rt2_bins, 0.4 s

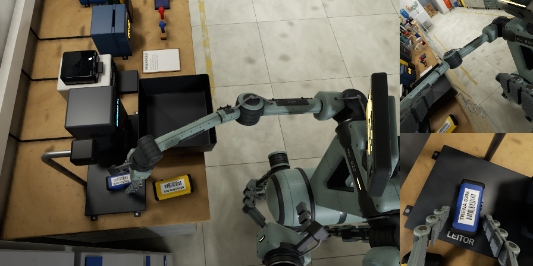R 832 -56 39, 44 6 -90, 14 -99 1, 66. L 436 89 330, -22 -81 -54, -87 41 -27, 116. Camera 621 199 960, -4 -40 -92, -100 9 1

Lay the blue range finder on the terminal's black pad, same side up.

0 103 131 161 132 109 128 68 128 128 128 128 128 128 0
